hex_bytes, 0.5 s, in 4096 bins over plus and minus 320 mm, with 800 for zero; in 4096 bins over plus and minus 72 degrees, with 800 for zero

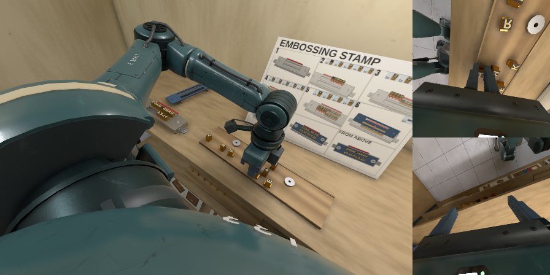R 438 186 -236, 0 100 0, -65 0 76, 110. L 133 411 261, 0 100 0, 63 0 78, 13. Base. Head 49 47. Camera 443, 0 73 68, 100 0 0

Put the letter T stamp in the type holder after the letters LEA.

8008008008008008000008008007C6800800800BF2800800800800800
